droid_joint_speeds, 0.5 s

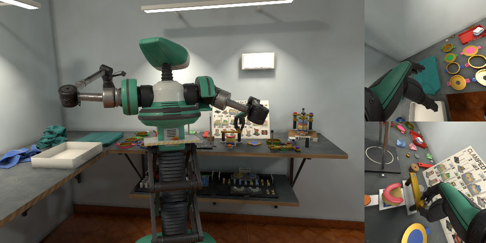R joints -47 52 59 109 94 -69 -45, 318 -512 107, 0 0 -100, 89 46 0, 16, tips 15 33 123, 25 66 126, 6 63 125, -10 41 57, -22 41 52. L joints 85 94 -50 130 87 -83 37, 398 332 335, -1 1 -100, -100 -1 0, 96, tips 15 12 123, 21 -106 124, 4 -106 125, -13 -107 122, -28 -104 102. Torso joints 264. Base. Camera -1461 141 523, 97 -14 -19, -15 -99 -3

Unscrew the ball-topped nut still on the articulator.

[0.36, 0.88, -0.73, -0.81, 0.71, -0.81, -1.95, 0.98, 0.000, 0.000, 0.000, 0.000, 0.000, 0.000, 0.000, 0.000, 0.000, -0.001, 0.002, -0.001, -0.001, 0.003, -0.002, 0.00, 0.00, 0.00, 0.00, 0.00, 0.00, 0.00, 0.00, 0.000, 0.000, 0.000, 0.000, 0.000, 0.000, 0.000, 0.000, 0.000, 0.000, 0.000, 0.000, 0.000, 0.000, 0.000, 0.001, 0.000, 0.000, 0.000]
